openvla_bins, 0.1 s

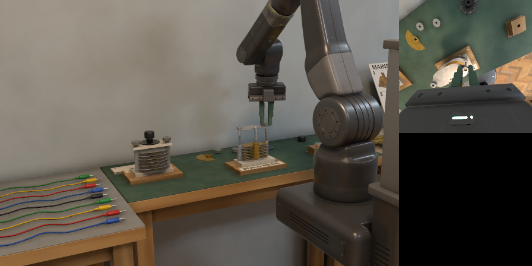R 211 -36 1554, 3 94 34, 100 -3 0, 13. Base. Camera 494, -3 -97 -25

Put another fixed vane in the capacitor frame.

128 129 128 128 128 128 0 128 128 128
